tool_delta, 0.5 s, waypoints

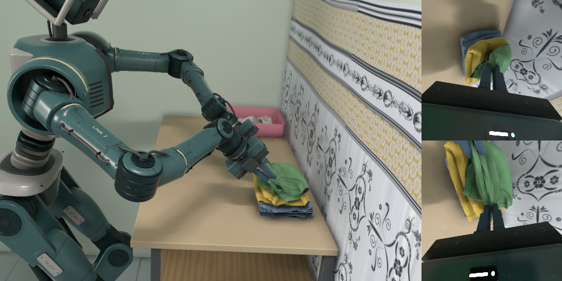R 194 536 1110, 73 66 18, 67 -75 3, 7. L 184 534 1217, 72 63 -28, 66 -75 3, 7. Base. Camera 646, 2 37 93, 100 -6 0

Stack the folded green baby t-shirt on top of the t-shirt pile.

R500500500500500500509 L500500500500500500509 B500500500
